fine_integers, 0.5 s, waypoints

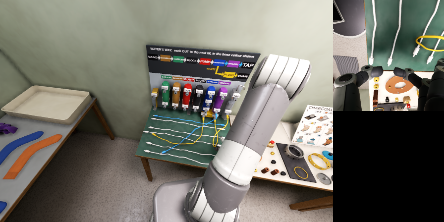R 324 -312 860, 6 -20 -98, 97 -23 11, 24, tips 0 -25 158, 30 124 158, 0 23 160, -30 123 159. Base. Head -8 48. Camera 18 145 1711, 66 -9 -74, -14 -99 0
32385,-31226,85963,23145,18096,-1122,2422,0,-2499,15778,3034,12369,15797,0,2252,15980,-3034,12264,15890,0,0,0,-1408,8383

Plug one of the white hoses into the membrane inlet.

29993,-32570,84480,24315,16789,-1266,2504,0,-2527,15779,3034,12513,15727,0,2211,15982,-3034,12486,15729,-4,0,-4,-1407,8382
